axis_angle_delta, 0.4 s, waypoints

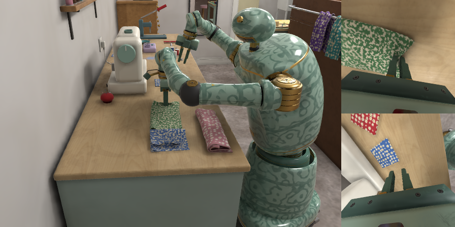R 465 -318 272, 26 -2 -97, -94 24 -26, 20. L 565 -75 145, 0 5 -100, -5 -100 -5, 9. Base. Camera 622 1092 686, -6 -89 -46, -100 7 0

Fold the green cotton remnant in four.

right position: 0.0 0.0 0.0; rotation: -0.07 0.10 0.99 0.9
left position: 0.0 0.0 -0.1; rotation: 0.89 -0.28 0.36 0.4; gripper: 0.1
base: 0.0 0.0 0.0
